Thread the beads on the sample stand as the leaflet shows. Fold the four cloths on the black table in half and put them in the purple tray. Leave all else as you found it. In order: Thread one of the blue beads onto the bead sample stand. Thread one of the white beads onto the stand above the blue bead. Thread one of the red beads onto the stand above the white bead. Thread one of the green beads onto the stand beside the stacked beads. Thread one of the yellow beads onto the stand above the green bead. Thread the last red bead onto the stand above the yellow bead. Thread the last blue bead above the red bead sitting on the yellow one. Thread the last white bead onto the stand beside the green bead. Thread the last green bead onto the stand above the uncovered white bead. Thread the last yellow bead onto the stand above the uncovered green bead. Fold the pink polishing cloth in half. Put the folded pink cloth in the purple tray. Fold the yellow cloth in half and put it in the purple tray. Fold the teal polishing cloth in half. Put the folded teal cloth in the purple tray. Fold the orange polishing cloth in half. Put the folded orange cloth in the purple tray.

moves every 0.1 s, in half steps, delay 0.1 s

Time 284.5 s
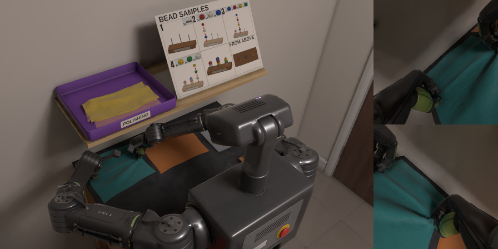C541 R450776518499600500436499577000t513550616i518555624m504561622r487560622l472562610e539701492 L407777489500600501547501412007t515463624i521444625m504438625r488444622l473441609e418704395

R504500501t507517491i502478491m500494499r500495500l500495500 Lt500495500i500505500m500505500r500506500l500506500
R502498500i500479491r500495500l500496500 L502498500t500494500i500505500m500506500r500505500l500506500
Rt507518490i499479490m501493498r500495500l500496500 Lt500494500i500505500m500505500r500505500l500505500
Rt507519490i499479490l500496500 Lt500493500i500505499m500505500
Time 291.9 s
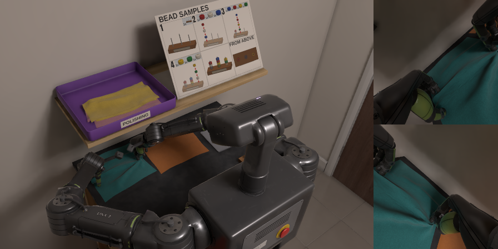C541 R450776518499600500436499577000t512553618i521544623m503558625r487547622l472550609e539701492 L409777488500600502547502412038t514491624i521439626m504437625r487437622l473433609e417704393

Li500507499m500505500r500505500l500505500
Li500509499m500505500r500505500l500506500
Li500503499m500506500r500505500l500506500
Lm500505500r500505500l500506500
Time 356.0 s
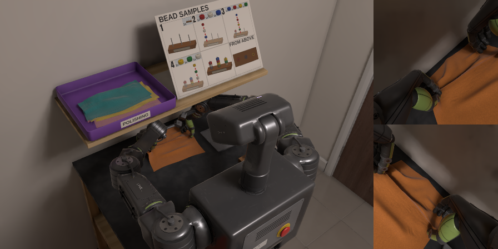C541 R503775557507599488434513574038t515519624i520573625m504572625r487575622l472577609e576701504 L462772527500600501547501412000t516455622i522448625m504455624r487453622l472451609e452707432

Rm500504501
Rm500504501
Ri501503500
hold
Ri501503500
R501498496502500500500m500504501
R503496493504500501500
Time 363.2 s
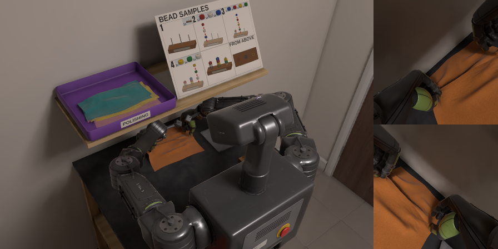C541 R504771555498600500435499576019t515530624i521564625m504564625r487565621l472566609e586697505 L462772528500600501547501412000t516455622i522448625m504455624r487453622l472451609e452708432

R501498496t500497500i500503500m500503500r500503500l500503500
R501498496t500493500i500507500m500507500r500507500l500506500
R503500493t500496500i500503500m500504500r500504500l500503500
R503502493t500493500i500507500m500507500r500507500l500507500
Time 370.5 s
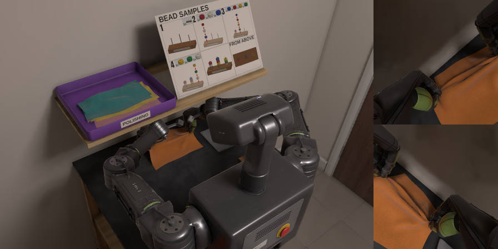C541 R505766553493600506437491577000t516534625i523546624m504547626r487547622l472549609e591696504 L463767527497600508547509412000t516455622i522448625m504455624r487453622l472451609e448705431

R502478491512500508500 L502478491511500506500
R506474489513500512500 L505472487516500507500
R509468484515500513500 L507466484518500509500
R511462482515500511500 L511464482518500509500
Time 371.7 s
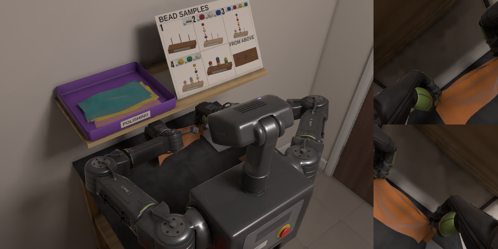C541 R514744540473591530442460571000t515534625i523546624m504547626r487547622l472549609e615695498 L471745514482591537543541420000t516455622i522448625m504455624r487453622l472451609e436699423

R521478453 L521478453498500498500
R520478449498500498500 L520480449496500499500
R520480447495498497500 L520482447493500497500
R518484445495498493500 L520484445493500495500
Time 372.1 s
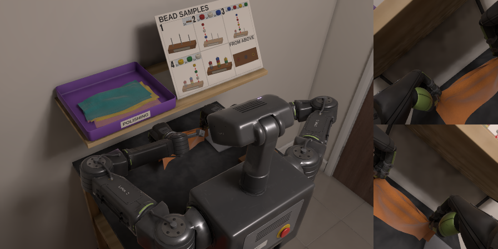C541 R519740530474592529442461571000t515534625i523546624m504547626r487547622l472549609e621694495 L476740503482592535543539419000t516455622i522448625m504455624r487453622l472451609e434696421

R518488445492500491500 L516488446491500496500e490496490
R515492450490500492500 L515490450489500496500e492502491
R511494461493500493500 L511494461491500496500e497502495
R507496474495500495500 L507498474493500497500e498494498
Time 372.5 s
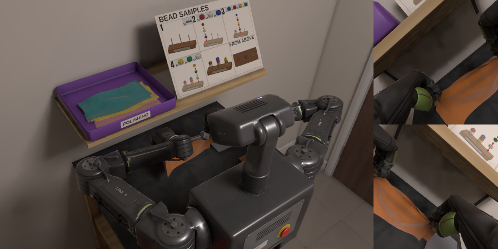C541 R522738518479595524440468573000t515534625i523546624m504547626r487547622l472549609e624692493 L480738492486595529545532416000t516455622i522448625m504455624r487453622l472451609e432695418

R505500485e502500500 L503500485e500500500
L503498493498500498500
hold
hold
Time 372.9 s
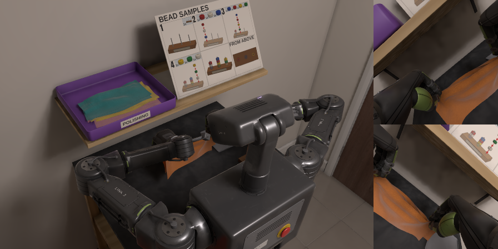C541 R523738516480596522439470574000t515534625i523546624m504547626r487547622l472549609e624691493 L481738490487596526545529416000t516455622i522448626m504455624r487453622l472451609e431695418

hold
hold
hold
hold
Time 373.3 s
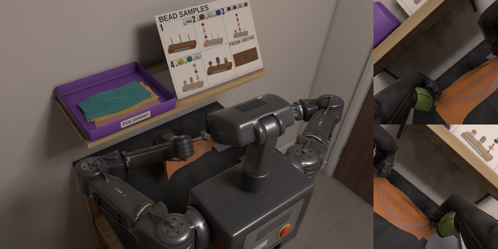C541 R523738516480596522439471574000t515534625i523546624m504547626r487547622l472549609e624691493 L481738490487596526545529416000t516455622i522448626m504455624r487453622l472451609e431695418

hold
hold
R498492488498500498500 L498492488498500500500
R497486476495500497500 L499486476496500499500
R498478462493500493500 L498478462493500495500
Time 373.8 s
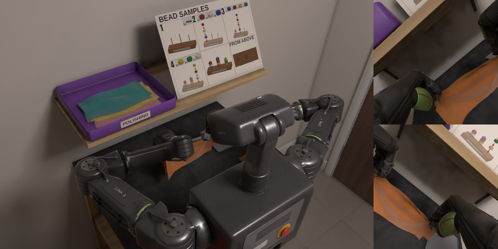C541 R523737515481596521439471574000t515534625i523546624m504547626r487547622l472549609e624691493 L481738489487596525545528415000t516455622i522448626m504455624r487453622l472451609e431694418

R498470451490500492500 L496470450491500494500
R495464444490500492500 L495464444489500494500
R493460444490500490500 L491460447487500495500
R486456452492500491500 L487458454489500494500
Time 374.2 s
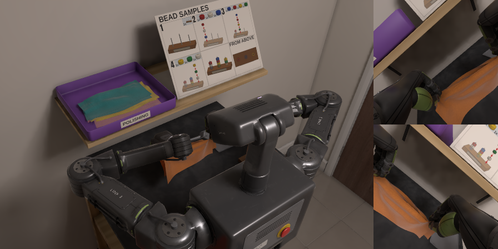C541 R523732506485598515438479576000t515534625i523546624m504547626r487547622l472549609e621688495 L481732479491598519546521414000t516455622i522448626m504455624r487453622l472451609e428691414

R480454459493500493500 L480456459491500496500
R475452464495500495500 L475452464493500497500
R471450469495500495500 L471450469495500497500
R470446471e453460511 L470448471495500497500
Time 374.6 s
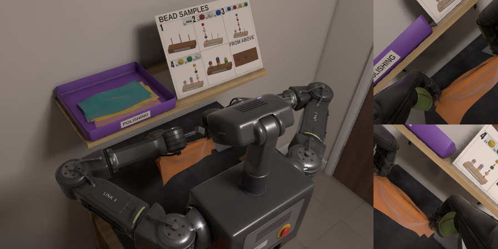C541 R519722496490599509437487577000t515534625i523546624m504547626r487547622l472549609e612681499 L477723470494599512547513413000t516455622i522448626m504455624r487453622l472451609e423685407

R470444473497498496500e456456507 L470446471495500497500
R470442473495498497500 L470442473496500499500
R473440475495500497500 L471440475496500499500
R473440475 L473440475496500499500
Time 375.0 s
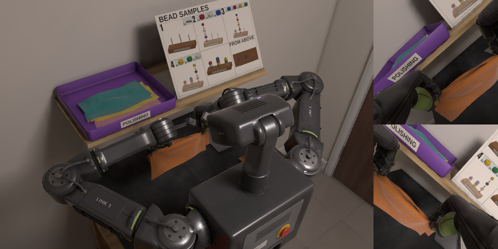C541 R512710491493600506436491577000t515534625i523546624m504547626r487547622l472549609e601672500 L470711464496600509547510412000t516455622i522448626m504455624r487453622l472451609e419679398

R473440475 L473440475
R473440477500500498500 L473440477
R473440479 L473442479
R473440479500500500500e465458487 L473442479
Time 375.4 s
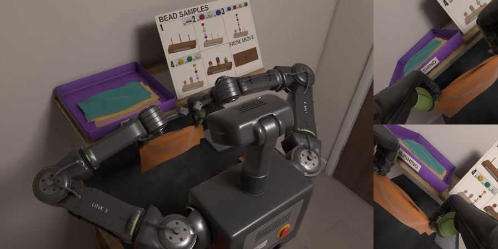C541 R506697486495600505437493577000t515534625i523546624m504547626r487547622l472549609e592664500 L464698459497600507547508412000t516455622i522448626m504455624r487453622l472451609e417673391

R473440477500500502500 L473440477
R473440477 L473438477
R471440479502500502500 L471438477502500502500e498472462
R470438482503500504500 L469438480e502464457
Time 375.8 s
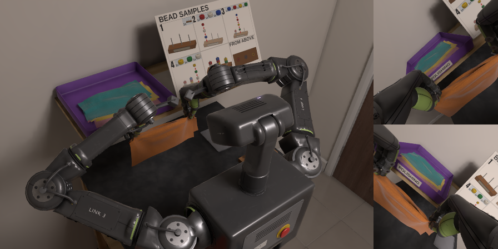C541 R500684481494600505437493577000t515534625i523546624m504547626r487547622l472549609e584655497 L458685455497600507547508412000t516455622i522448626m504455624r487453622l472451609e416669385

R472438481503500504500 L472438481502500502500e504472469
R475438485 L475438487503500504500e505480483
R476438491502500502500 L476438491503500504500
R479440496505500503500 L479440496502500502500e506478491
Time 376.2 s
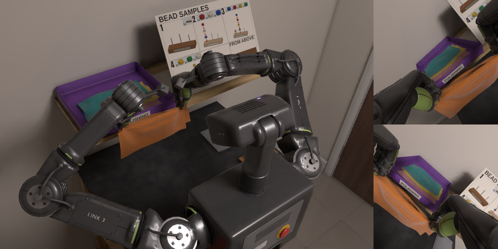C541 R493671477493600506437490577000t515534625i523546624m504547626r487547622l472549609e576648492 L451672451496599509547510412000t516455622i522448626m504455624r487453622l472451609e417663377

R482442502 L482442500502500502500e512468487
R483438507 L483438507502500502500e515464495
R480436514502500502500 L483434516502500502500
R476438523503500504500 L478438523502500502500
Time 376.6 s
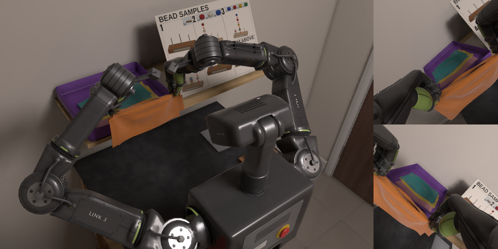C541 R488658478492599508437488577000t515534625i523546624m504547626r487547622l472549609e571642487 L445658452495599511547512412000t516455622i522448626m504455624r487453622l472451609e420656376

R471444530 L471446530502500502500
R468462533 L468462535
R467482537502500502500 L467482537
R466494544 L467494541
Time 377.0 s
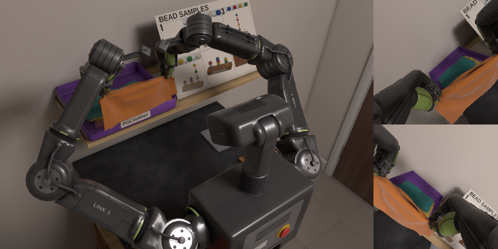C541 R481646484491599509437487577000t515534625i523546624m504547626r487547622l472549609e565639483 L439647458494599512546513412000t516455622i522448626m504456624r487453622l472451609e423651381

R467498547e477506496 L469496549
R469498551e477506496 L471498551
R473498550e475508497 L473498550
R479500539 L480498541
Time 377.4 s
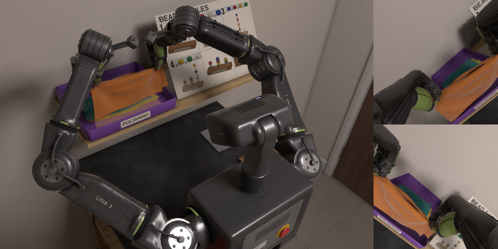C541 R473646495491599510437486577000t515534625i523546624m504547626r487547622l472549609e559640482 L431647468494599512547513412000t516455622i522448626m504456624r487453622l472451609e425651387

R489498525500500502500 L487498527
R496496511
L502496500
L504496497
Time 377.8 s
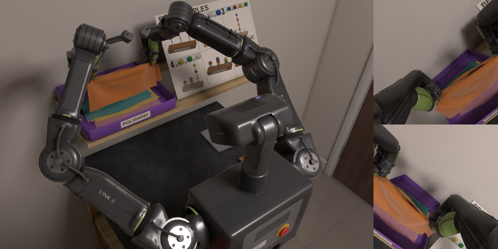C541 R469646502490599510437486577000t515534625i523546624m504547626r487547622l472549609e555641482 L427647475494599512547513412000t516455622i522448626m504456624r487453622l472451609e427651391

hold
hold
hold
hold
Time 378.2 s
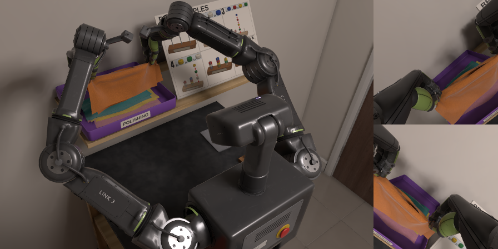C541 R469646501490599510437486577000t515534625i523546624m504547626r487547622l472549609e555641482 L427647475494599512547514413000t516455622i522448626m504456624r487453622l472451609e427651391

hold
hold
hold
hold
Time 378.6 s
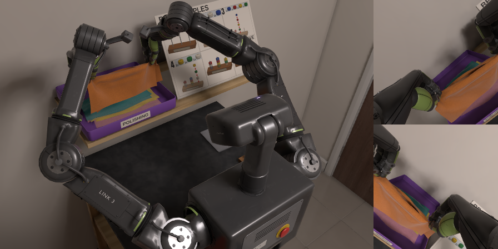C541 R469646501490599510437486577000t515534625i523546624m504547626r487547622l472549609e555641482 L427647475494599512547514413000t516455622i522448626m504456624r487453622l472451609e427651391

R506498501 L506496501
hold
R506498499
L504498499
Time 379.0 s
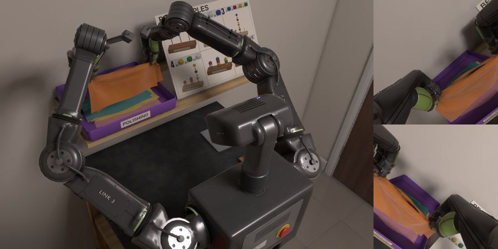C541 R470646502490599510437486577000t515534625i523546624m504547626r487547622l472549609e556641482 L427646475494599512547514413000t516455622i522448626m504456624r487453622l472451609e427651391

hold
hold
hold
hold
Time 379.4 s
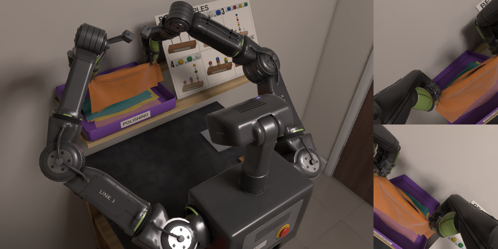C541 R470646501490599510437486577000t515534625i523546624m504547626r487547622l472549609e556641482 L427647475494599512547514413000t516455622i522448626m504456624r487453622l472451609e427651391

hold
hold
L504498497
R504502497 L504500497
R503506493 L503504495
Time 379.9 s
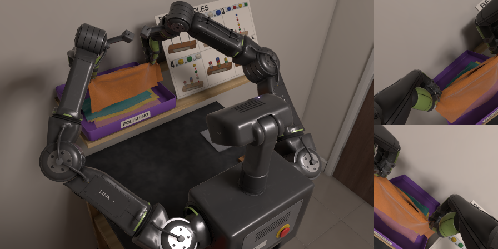C541 R470646501490599510437486577000t515534625i523546624m504547626r487547622l472549609e556641482 L427647475494599512547514413000t516455622i522448626m504456624r487453622l472451609e427651391

R502510491 L503508493
R502514487 L500510492
R504518487 L500514490
R504520489 L500516490
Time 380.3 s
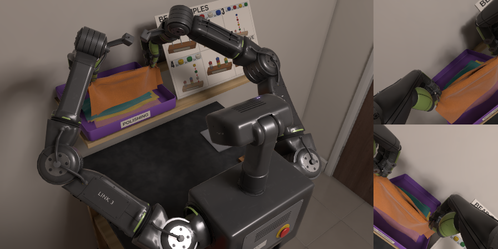C541 R469648500490599510437486576000t515534625i523546624m504547626r487547622l472549609e556642483 L427649474494599513547514413000t516455622i522448626m504456624r487453622l472451609e426652390

R502520489 L501518494
R502520491 L501518496
R503522493 L499518496
R503524495 L500520498
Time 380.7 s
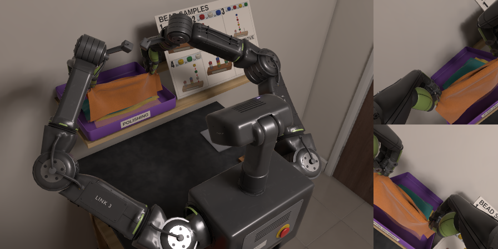C541 R469653498490599510437486576000t515534625i523546624m504547626r487547622l472549609e557644485 L427653473494599513547514413000t516455622i522448626m504456624r487453622l472451609e423655388

R503522495 L500522498
R503522495 L500520500
R502518500 L499516506
R503514504 L496512511
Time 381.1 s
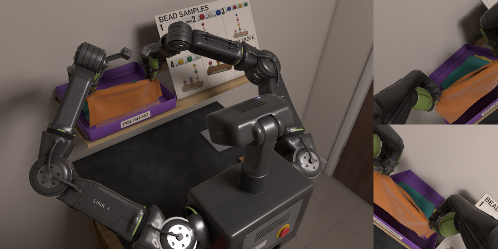C541 R469659497490599510437486576000t515534625i523546624m504547626r487547622l472549609e558646487 L426658473494599512547514413000t516455622i522448626m504456624r487453622l472451609e421658386

R502510510e503502504 L493508518
R498510513 L494508522
R499510515 L496508521
R501512516 L499508516
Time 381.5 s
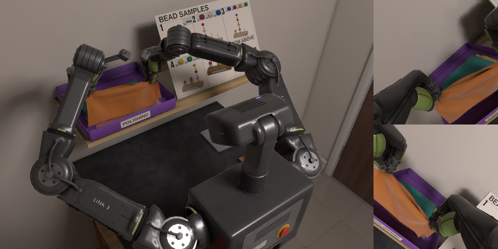C541 R468662499490599510437486576000t515534625i523546624m504547626r487547622l472549609e559648488 L424661477494599512547514413000t516455622i522448626m504455624r487453622l472451609e421659389

R501510516 L503508514
R501510516 L504508511
R502506512 L505506507
R504504507 L507504503
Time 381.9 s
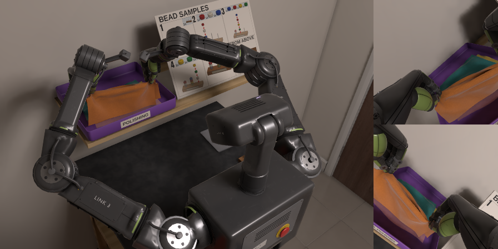C541 R468665502490599510437486576000t515534625i523546624m504547626r487547622l472549609e559649490 L423663480494599512547514413000t516455622i522448626m504455624r487453622l472451609e422660390

R503500504
hold
hold
hold
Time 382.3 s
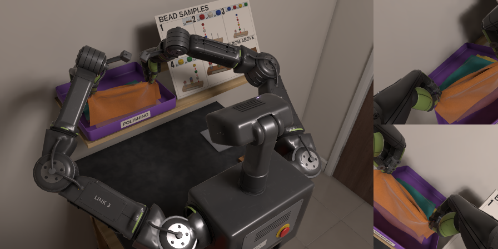C541 R468666504490599510437486577000t515534625i523546624m504547626r487547622l472549609e559650490 L424664480494599512547514413000t516455622i522448626m504456624r487453622l472451609e422660390

hold
R504498499
hold
R504500499 L502498500
R500502502 L502500502
R497504507 L501502504
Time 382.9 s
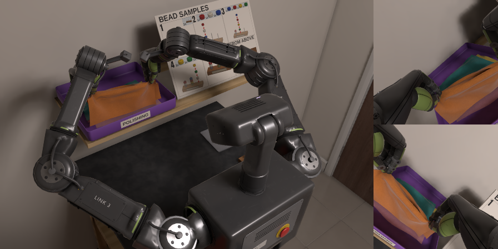C541 R468666504490599510437486576000t515534625i523546624m504547626r487547622l472549609e559650490 L424664480494599512547514413000t516455622i522448626m504456624r487453622l472451609e422660390

R496506511 L498506509
R495508513 L496508511
R495510515 L496508511
R493508516 L496508511
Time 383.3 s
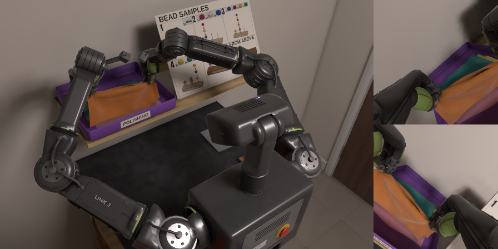C541 R466667506490599510437486576000t515534625i523546624m504547626r487547622l472549609e558651490 L423666482494599512547514413000t516455622i522448626m504456624r487453622l472451609e422661392

R493508516 L496508511
R493508516 L495508513
R493508516 L495510513
R491508516498500500500 L495510513500500498500
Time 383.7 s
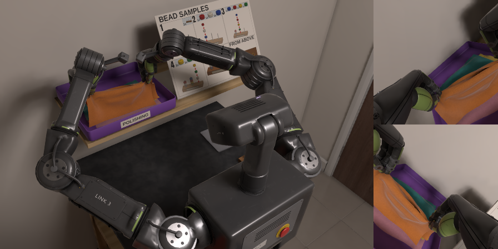C541 R464670510490599510437486576000t515534625i523546624m504547626r487547622l472549609e556653491 L421668485494599512547514413000t516455622i522448626m504456624r487453622l472451609e422662393

R491508516498500498500 L493510514
R491510516 L495510513498500498500
R493510516500500498500 L495510513
R493510516 L496510511498500500500
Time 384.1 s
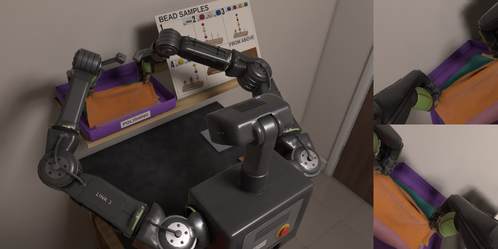C541 R461672514491599509437488577000t515534625i523546624m504547626r487547622l472549609e553655491 L419671488495599511547512412000t516455622i522448626m504456624r487453622l472451609e422663396

R493510514498500498500 L496512511498500500500
R493512514 L496512511498500498500
R493514514498500498500 L494512511498500498500
R495514513498500498500 L496514509498500498500
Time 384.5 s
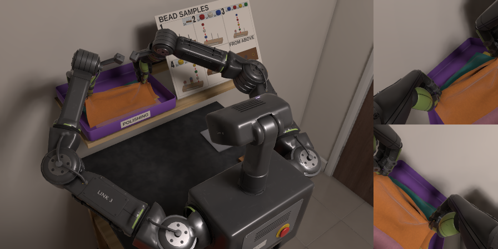C541 R459675517493599507437490577000t515534625i523546624m504547626r487547622l472549609e550657490 L417674491496599509547510412000t516455622i522448626m504456624r487453622l472451609e423664398

R494512511498500498500 L496516509498500498500
R494512511498500498500 L498516509496500499500
R496514511498500498500 L497516507496500499500
R498512509498500498500 L499512504
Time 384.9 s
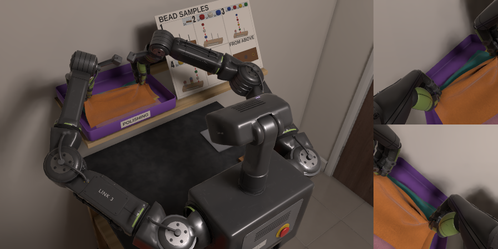C541 R457679520494600505437493577000t515534625i523546624m504547626r487547622l472549609e547659490 L416678493497600507547507412000t516455622i522448626m504456624r487453622l472451609e424665400

R499506506 L501508504498500498500
R500502502 L502504502
R502500500500500500500
hold
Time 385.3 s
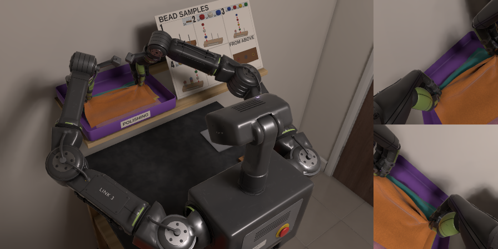C541 R456681522495600504436494577000t515534625i523546624m504547626r487547622l472549609e546660490 L415681495498600505547505412000t516455622i522448626m504456624r487453622l472451609e424666402

hold
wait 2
R502498502t501519493i497493497m500496497r500501500 L502498500t501489496i498510496m501502499r500499500l500499500
R501500504t501513496i498499499m500501498r500505500l500504500 L500500502t500497499i499503498m500496500r500494500l500495500
R499502506t500503499i500511502m500510500r501507499l499509500 L499502504t499507502i499495500m500488501r500492500l499488501
